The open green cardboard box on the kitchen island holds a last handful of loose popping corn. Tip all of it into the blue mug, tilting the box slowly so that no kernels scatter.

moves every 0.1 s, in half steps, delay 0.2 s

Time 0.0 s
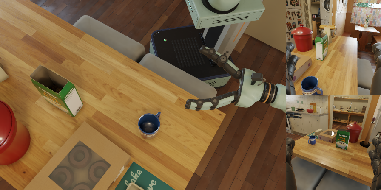C566 R483648499483511402401499517152t500408677i515590678m485590678e551578598 L547662340404507529528488595152t500592677i515409678m485409678e608600388

hold
L492506497499502498500t500496500i500504500m500504500
L481514494499506494500t500493500i500508500m500508500
L461528489499510489500t500490500i500510500m500510500
L437544482496516484500t500489500i500510500m500510500
L419554478495518480500t500491500i500510500m500510500
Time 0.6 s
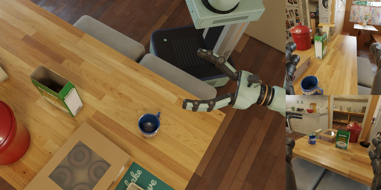C566 R483648499483511402401499517152t500408677i515590678m485590678e551578598 L544665339406510532530488594149t500587677i515416678m485416678e607601387

L410556476493516477500t500493500i500509500m500509500
L405554481491514478500t500494500i500504500m500504500
L402550484489512479500t500500501i500499500m500499500
L401546485487510479500t500496502i500507501m500507501
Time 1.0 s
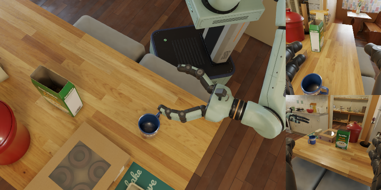C566 R483648499483511402402499517152t500408677i515590678m485590678e551578598 L527676335413524543541486590126t500575677i515427678m485427678e599609379

L399542486488508481500t500503500i500501500m500501500
L398538489487508484500t500499499i500502500m500502500
L395534492486506485500t500495499i500503500m500503500
L393530496484504486500t500482501i500512501m500512501
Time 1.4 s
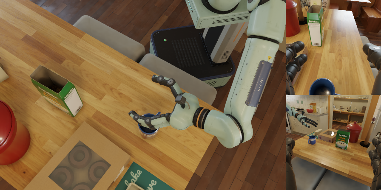C566 R483648499483511402402499517152t500408677i515590678m485590678e551578598 L507686332422539548547487587121t500574678i515430679m485430679e586617374

L392526499484502486500t500499499i500499499m500499499
L392520503483502488500i500496499m500496499
L389516507484502490500
L393512510483500493500
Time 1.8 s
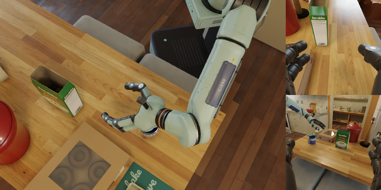C566 R483648499483511402402499517152t500408677i515590678m485590678e551578598 L484693332428552547550491586108t500566678i515435679m485435679e572624373

L397508514484498495500
L415502514487498497500
L440500510491498500500
L469500505
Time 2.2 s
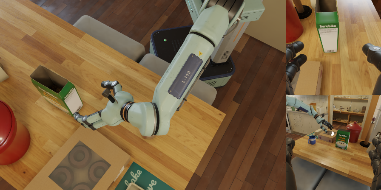C566 R483648499483511402402499517152t500408677i515590678m485590678e551578598 L462696334432560542551497586120t500572676i515430678m485430678e558630376

L489498501
hold
hold
L500500500499500498500
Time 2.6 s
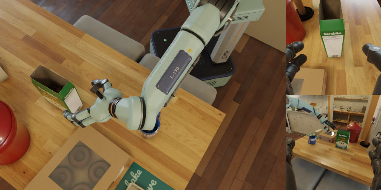C566 R483648499483511402401499517152t500408677i515590678m485590678e551578598 L456696335432561540550500586120t500572676i515430678m485430678e553631377

hold
hold
L493506504t500495500i500502500m500502500
L483514511t500492500i500505500m500505500
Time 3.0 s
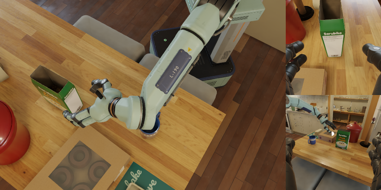C566 R483648499483511402401499517152t500408677i515590678m485590678e551578598 L456696335432562540550500586120t500572676i515430678m485430678e553631378

L471526517i500505500m500505500
L463532521t500497500i500505500m500505500
L460536523i500505500m500505500
L460534523499500503500i500505500m500505500
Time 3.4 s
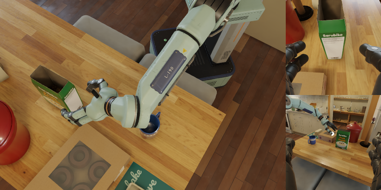C566 R483648499483511402402499517152t500408677i515590678m485590678e551578598 L452700337432562540550500586108t500565676i515434678m485434678e551633378

L461536524t500499500i500506500m500506500
L462536522t500497500i500506500m500506500
L462532522t500496500i500505500m500505500
L463530521t500496500i500505500m500505500
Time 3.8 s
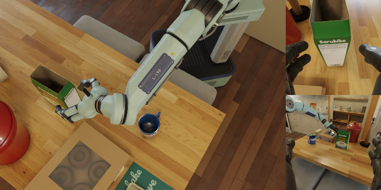C566 R483648499483511402402499517152t500408677i515590678m485590678e551578598 L443707342432561540551500586102t500565676i515440678m485440678e546637379

L469528518t500496500i500505500m500505500
L474524515t500496500i500505500m500505500
L479518513t500496500i500505500m500505500
L485512510t500496500i500505500m500505500
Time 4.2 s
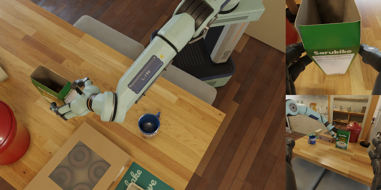C566 R483648499483511402402499517152t500408677i515590678m485590678e551578598 L436714346432561540551500586092t500560676i515446678m485446678e541642380

L490508507t500496500i500505500m500505500
L493506504t500495500i500505500m500505500
Lt500495500i500505500m500505500
Lt500495500i500505500m500505500
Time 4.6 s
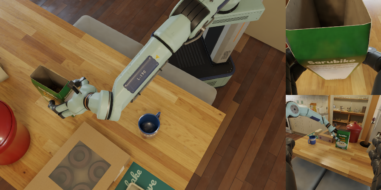C566 R483648499483511402401499517152t500408677i515590678m485590678e551578598 L433716348432561540550500586081t500555676i515452678m485452678e539645381

Lt500495500i500505500m500505500
Lt500495500i500500501m500500501
Lt500495500i500499500m500499500
Lt500495500i500504500m500504500
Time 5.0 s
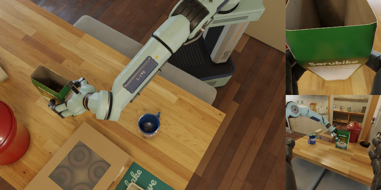C566 R483648499483511402401499517152t500408677i515590678m485590678e551578598 L433717348432561540550500586071t500549676i515456678m485456678e539645381

Lt500483498i500514498m500514498
Lt500472493i500523495m500523495
Lt500468491i500525494m500525494
Lt500467491i500526494m500526494
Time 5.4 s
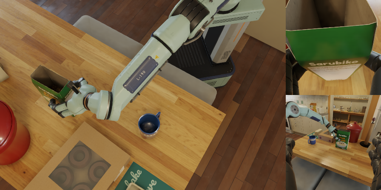C566 R483648499483511402401499517152t500408677i515590678m485590678e551578598 L433717348432561540550500586067t500546677i515457678m485458678e539645381

Li500526494
Lm500526494
hold
L502498499
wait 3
L500486500
L504472500
L514450502502498499500
L530434505505494497500
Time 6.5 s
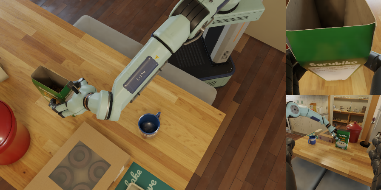C566 R483648499483511402401499517152t500408677i515590678m485590678e551578598 L433716348432561540550500586063t500545676i515459678m485459678e539645381

L546432506513488491500
L560444508521480487500
L565460509524476486500e538424517
L565470509524476486500
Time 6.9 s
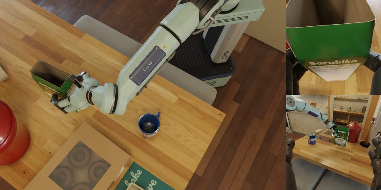C566 R483648499483511402401499517152t500408677i515590678m485590678e551578598 L438705349432562539546495589063t500545676i515459678m485459678e544633383

L568478510524478486500
L574482509524476486500
L581484509524476486500
L584486511523476484500
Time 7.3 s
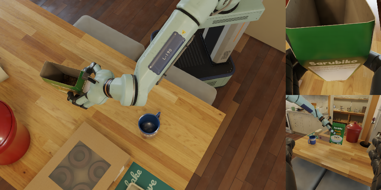C566 R483648499483511402401499517152t500408677i515590678m485590678e551578598 L452698351431562537528476593063t500544676i515459678m485459678e553617386

L587490512523478484500
L590492510524478486500
L592496509524476486500
L595498510524476486500
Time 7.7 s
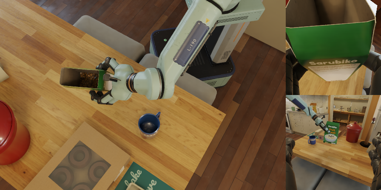C566 R483648499483511402401499517152t500408677i515590678m485590678e551578598 L470696353431564535507458591063t500544676i515459678m485459678e563606390

L593500511524478486500
L595502510526478485500
L592506509526476485500
L590508510524476486500
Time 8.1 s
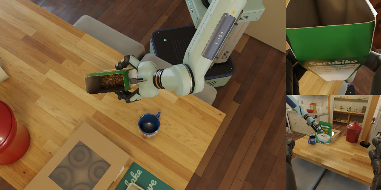C566 R483648499483511402401499517152t500408677i515590678m485590678e551578598 L489695355432565533486444581063t500544676i515459678m485459678e573598394

L586510510523478484500
L582512508523478484500
L575516507524476486500
L569518508524476486500
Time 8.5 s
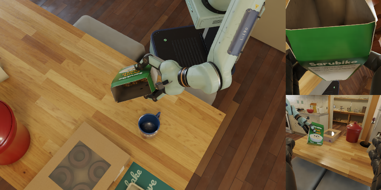C566 R483648499483511402401499517152t500408677i515590678m485590678e551578598 L509697357433567532465433566063t500544676i515459678m485459678e581593397

L555518508522478486500
L543516505519482488500
L527512504514488493500
L516508501509494495500
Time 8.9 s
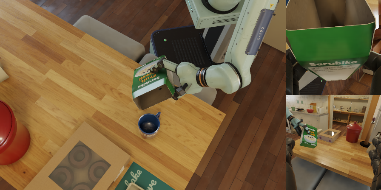C566 R483648499483511402401499517152t500408677i515590678m485590678e551578598 L523701358434568532448429547063t500544676i515459678m485459678e585592398

hold
hold
L500498500500500500500
hold
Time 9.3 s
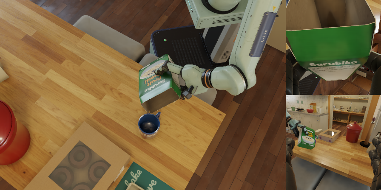C566 R483648499483511402401499517152t500408677i515590678m485590678e551578598 L527703359435569533442428538063t500544676i515459678m485459678e585592397

hold
hold
hold
L499498503
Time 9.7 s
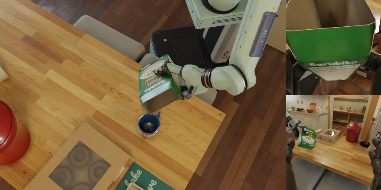C566 R483648499483511402401499517152t500408677i515590678m485590678e551578598 L527703359435569532442428538063t500544676i515459678m485459678e585592397

hold
hold
hold
hold
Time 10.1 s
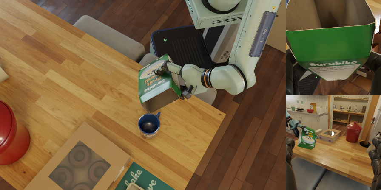C566 R483648499483511402401499517152t500408677i515590678m485590678e551578598 L527704359435569532442428538063t500544676i515459678m485459678e585592397

hold
hold
L497496499507496501500
L494494496516494501500
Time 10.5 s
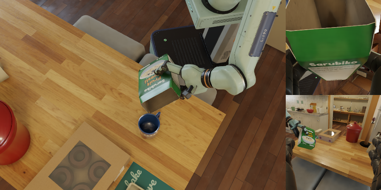C566 R483648499483511402401499517152t500408677i515590678m485590678e551578598 L527704359435569532442428538063t500544676i515459678m485459678e585592397

L489494492523492502500
L488496490526488503500
L488494490529488503500
L488490490530488505500
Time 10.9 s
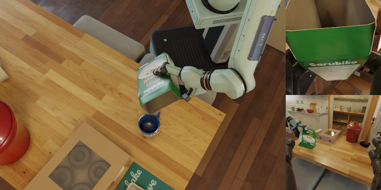C566 R483648499483511402401499517152t500408677i515590678m485590678e551578598 L525703358434566537441425529063t500544676i515459678m485459678e583594395

L489490488530488505500
L490490485528488506500
L492490484528488506500
L494488483528488506500
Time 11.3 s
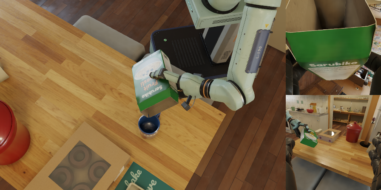C566 R483648499483511402401499517152t500408677i515590678m485590678e551578598 L523701356429556543441420507063t500544676i515459678m485459678e580600389

L495488485526490507500
L495488485523492506500
L497490486521492505500
L499492489519492506500
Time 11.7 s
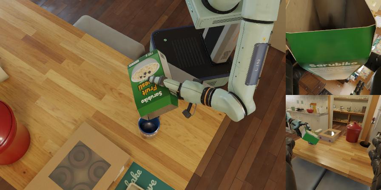C566 R483648499483511402401499517152t500408677i515590678m485590678e551578598 L521699353423544547444418486063t500544676i515459678m485459678e579606384

L499492489516492505500
L498492492513494504500
L498492492512496505500
L499494494509496504500
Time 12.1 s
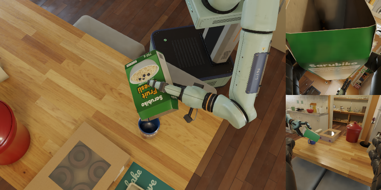C566 R483648499483511402401499517152t500408677i515590678m485590678e551578598 L520697350420535548448419472063t500544676i515459678m485459678e579610380

L499496494509496504500
L500496496508496503500
L500496496508498503500
L502494495506498504500
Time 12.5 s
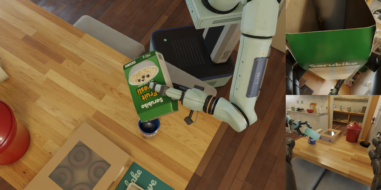C566 R483648499483511402401499517152t500408677i515590678m485590678e551578598 L520696348417530548451420465063t500544676i515459678m485459678e579613379

L502496495506498504500
L500494496506496504500
L500496496508496503500
L500496496509498504500
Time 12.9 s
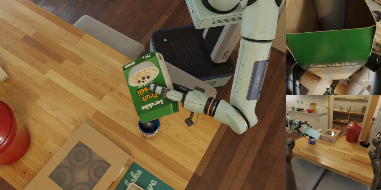C566 R483648499483511402401499517152t500408677i515590678m485590678e551578598 L520695347416526548453422460063t500544676i515459678m485459678e580614377

L500496496507498505500
L500496496506496504500
L502496495506496504500
L502496495508498503500
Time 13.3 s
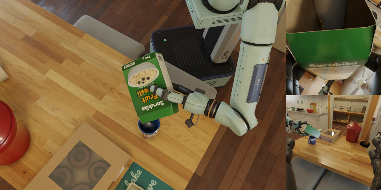C566 R483648499483511402401499517152t500408677i515590678m485590678e551578598 L520695346415522547455423455063t500544676i515459678m485459678e580616376

L501496493508498503500
L499496494506496504500
L500496496506496504500
L501498497506498504500
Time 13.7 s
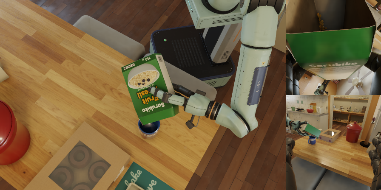C566 R483648499483511402401499517152t500408677i515590678m485590678e551578598 L520694345413518546457425450063t500544676i515459678m485459678e581618375

L502498495507498505500
L502496495507496505500
L502494495508496503500
L502494495508498503500
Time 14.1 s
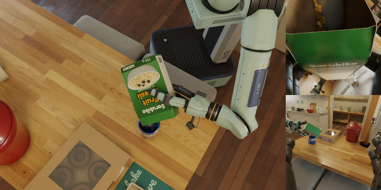C566 R483648499483511402401499517152t500408677i515590678m485590678e551578598 L520694344412514545460426446063t500544676i515459678m485459678e581619374

L502496495506498504500
L502496495506498504500
L502496495506496504500
L502496495507496505500
